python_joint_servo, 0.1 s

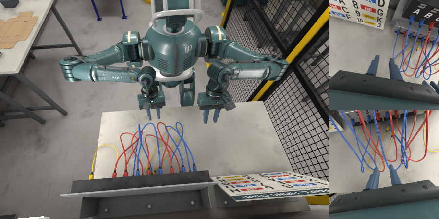R joints 117 42 -96 123 94 -84 75, 408 -120 221, 34 4 -94, 11 -99 0, 28. L joints 107 32 -76 102 89 -102 71, 476 109 294, 35 -1 -94, 2 -100 2, 28. Torso joints 379. Base. Camera 753 -79 887, -49 1 -87, 7 100 -2
right.servo_j([2.038, 0.734, -1.674, 2.155, 1.638, -1.463, 1.317])
right.gripper.move(0.028)
left.servo_j([1.861, 0.562, -1.330, 1.779, 1.556, -1.774, 1.231])
left.gripper.move(0.028)
torso.move(0.379)
base.move(0.000, 0.000, 0.000)

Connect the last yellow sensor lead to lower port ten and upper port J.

right.servo_j([2.038, 0.738, -1.674, 2.157, 1.638, -1.462, 1.315])
left.servo_j([1.862, 0.558, -1.330, 1.778, 1.556, -1.775, 1.233])
base.move(0.002, 0.013, -0.001)
